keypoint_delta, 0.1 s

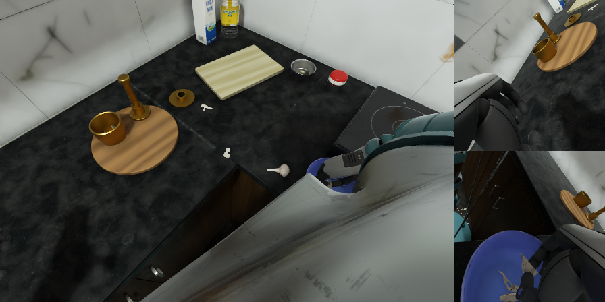R 264 537 239, 3 100 0, -100 3 7, 0, tips 17 38 106, 19 50 107, 7 43 69. L -412 462 52, -4 98 17, 18 18 -97, 18, tips 17 -24 106, 17 -70 108, 6 -44 74. Base. Head -37 57. Camera 584, 0 84 54, 100 0 0

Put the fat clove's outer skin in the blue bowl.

R502524499505500500496500500t500502499i500498499m500500500 L500500500501501496499500505t500500500i500500499m500500500 B500500500
